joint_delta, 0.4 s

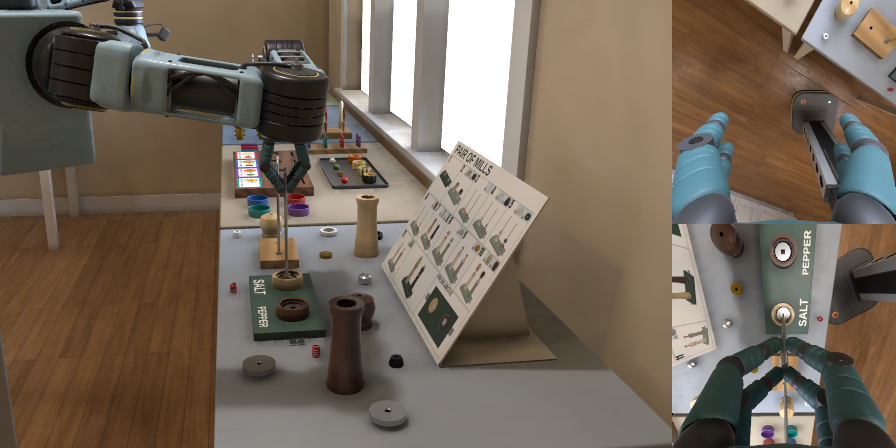R joints 77 46 -77 111 -97 97 93, 439 -156 212, -1 0 -100, -87 49 0, 1, tips 19 -9 131, 19 9 131, -19 5 131, -19 -7 131. L joints 136 79 -114 126 -71 102 -42, 355 300 341, 0 0 -100, 0 -100 0, 112, tips 19 66 131, 19 -66 131, -19 -66 131, -19 66 131. Torso joints 753. Base. Camera -269 -1203 542, 59 75 -31, 79 -62 1

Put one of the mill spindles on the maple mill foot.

R493500496499493493499499t500506498i500491496m500493497r500507497 L500500500500500500500500 B500500500
